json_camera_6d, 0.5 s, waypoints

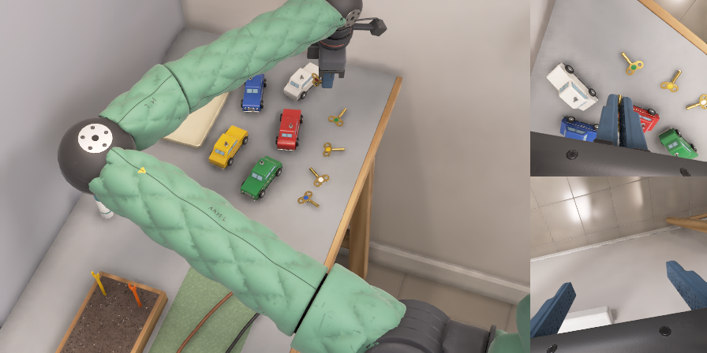R 551 -143 1410, 7 58 81, -93 -25 26, 110. L 121 -189 1627, -2 53 85, -2 85 -53, 5. Camera 2146, -7 -58 -81
{"right": {"position": [0.551, -0.143, 1.410], "rotation": [-0.359, 0.771, -0.526, -0.931, -0.254, 0.262], "gripper": 0.110}, "left": {"position": [0.121, -0.189, 1.627], "rotation": [1.000, 0.026, 0.005, -0.019, 0.846, -0.533], "gripper": 0.005}}

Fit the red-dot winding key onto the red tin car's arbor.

{"right": {"position": [0.550, -0.143, 1.410], "rotation": [-0.359, 0.772, -0.525, -0.931, -0.255, 0.261], "gripper": 0.110}, "left": {"position": [0.071, -0.148, 1.606], "rotation": [0.848, 0.360, 0.389, -0.100, 0.829, -0.550], "gripper": 0.000}}
